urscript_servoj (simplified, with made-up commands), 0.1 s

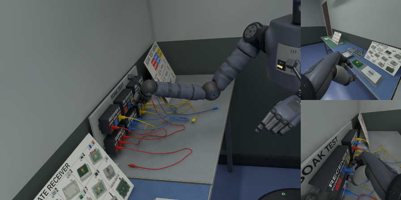R joints 40 15 10 69 -46 -93 124, 600 -569 179, 48 -47 -74, -72 -70 -2, 11, tips 16 29 124, 15 65 125, 7 43 72, -10 41 65, -21 40 59. L joints 31 25 14 128 39 -98 47, 534 277 384, 41 -52 -75, -89 -40 -21, 11, tips 15 -28 124, 15 -65 126, 6 -43 74, -10 -40 66, -22 -39 59. Torso joints 758. Base. Camera 1181 953 953, -37 -82 -43, -87 47 -15
right: servoj([0.6904, 0.2681, 0.1691, 1.2007, -0.7964, -1.6289, 2.1659])
right: rq_move(227)
right: set_thumb([0.016, 0.029, 0.124])
right: set_index([0.015, 0.065, 0.125])
right: set_middle([0.007, 0.043, 0.072])
right: set_ring([-0.010, 0.041, 0.065])
right: set_little([-0.021, 0.040, 0.059])
left: servoj([0.5350, 0.4309, 0.2385, 2.2414, 0.6735, -1.7132, 0.8231])
left: rq_move(226)
left: set_thumb([0.015, -0.028, 0.124])
left: set_index([0.015, -0.065, 0.126])
left: set_middle([0.006, -0.043, 0.074])
left: set_ring([-0.010, -0.040, 0.066])
left: set_little([-0.022, -0.039, 0.059])
set_torso([0.758])
set_base([0.000, 0.000, 0.0000])

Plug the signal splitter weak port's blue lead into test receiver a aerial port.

right: servoj([0.6596, 0.2799, 0.1572, 1.3036, -0.7626, -1.6609, 2.0976])
right: rq_move(225)
right: set_thumb([0.015, 0.028, 0.124])
right: set_index([0.015, 0.066, 0.125])
right: set_middle([0.007, 0.043, 0.073])
right: set_ring([-0.010, 0.041, 0.066])
right: set_little([-0.021, 0.039, 0.060])
left: servoj([0.5342, 0.4310, 0.2394, 2.2431, 0.6740, -1.7138, 0.8234])
left: set_index([0.015, -0.064, 0.126])
set_base([0.000, 0.000, -0.0002])
